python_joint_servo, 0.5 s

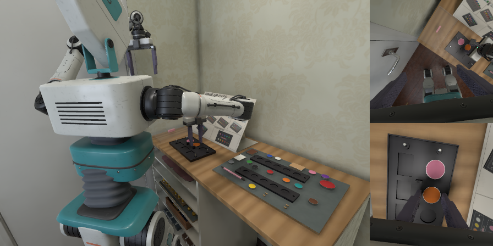R joints 68 51 -75 108 -104 92 11, 436 -234 31, 0 0 -100, 69 -72 0, 52. L joints 135 6 -99 57 -49 111 -125, 440 37 435, 0 0 -100, 0 -100 0, 128. Torso joints 351. Base. Camera -470 -430 480, 91 26 -33, 25 -97 -7
right.servo_j([1.193, 0.883, -1.307, 1.883, -1.807, 1.614, 0.196])
right.gripper.move(0.052)
left.servo_j([2.362, 0.106, -1.722, 0.993, -0.857, 1.941, -2.177])
left.gripper.move(0.128)
torso.move(0.351)
base.move(0.000, 0.000, 0.000)

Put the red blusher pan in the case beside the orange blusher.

right.servo_j([1.221, 1.151, -1.221, 2.025, -1.688, 1.658, 0.076])
